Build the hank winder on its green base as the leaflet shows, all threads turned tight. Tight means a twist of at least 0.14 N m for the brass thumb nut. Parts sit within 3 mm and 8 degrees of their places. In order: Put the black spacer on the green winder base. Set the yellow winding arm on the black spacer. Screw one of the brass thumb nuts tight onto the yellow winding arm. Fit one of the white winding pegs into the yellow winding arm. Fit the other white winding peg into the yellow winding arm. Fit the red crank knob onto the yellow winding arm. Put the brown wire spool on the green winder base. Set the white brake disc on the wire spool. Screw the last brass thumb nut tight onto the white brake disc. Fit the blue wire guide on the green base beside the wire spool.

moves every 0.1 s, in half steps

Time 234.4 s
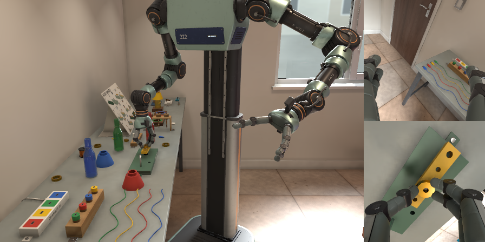C516 R454626576503600502580496559018t500483645i512517646m488518646e491543640 L551569435420529447440468573126t500575645i512426647m488426647e643510515

R500500502500604500500
R500500502500612500500
R500500502498614500500
R500500502498614500500
R500500500500614500500
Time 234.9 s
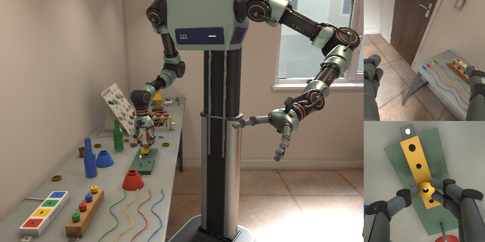C516 R453626577503600498594497467017t500483645i512517646m488518646e490541642 L551569435420529447440468573126t500575645i512426647m488426647e643510515

R500500500500618500500
R502500500500618500500
R502500498500616500500
R500500498500620500500
R500500498498618500500
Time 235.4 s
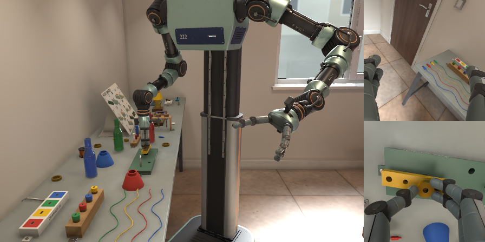C516 R454626577500600497504497400017t500482645i512516646m488518646e493540643 L551569435420529447440468573126t500575645i512426647m488426647e643510515

R500500498498618502500
R500500498500620500500
R498500496500618500500
R498500496500618500500
R498500496500616500500
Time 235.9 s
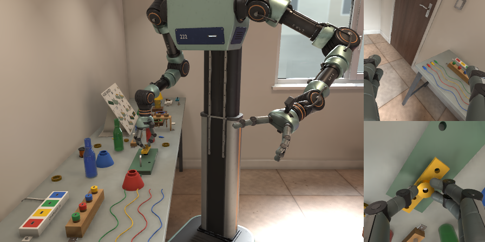C516 R455626577497600499413497451017t500482645i512516646m488518646e496541641 L551569435420529447440468573126t500575645i512426647m488426647e643510515

R496500498500618500500
R496500498500620502500
R496500498500618502500
R496500498500614500500
R496500498500616500500
